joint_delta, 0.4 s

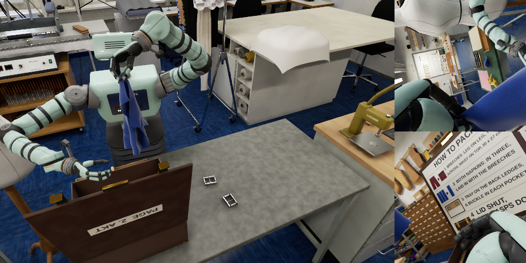R joints 59 72 -51 108 154 -15 21, 535 -108 285, -12 98 -13, 99 12 0, 41, tips 12 13 104, 18 66 106, 3 67 105. L joints 127 50 -56 69 138 -80 -42, 531 6 612, 75 -25 -61, 30 95 -1, 0, tips 13 -38 103, 18 -43 106, 4 -38 103. Torso joints 224. Base. Camera 1250 43 935, -77 20 -61, 27 96 -2

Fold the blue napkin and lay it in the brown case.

R499500501500500499500501t500501500i500500500m500500500 L500499500499500499500500t505467478i496527484m500509495 B491557500
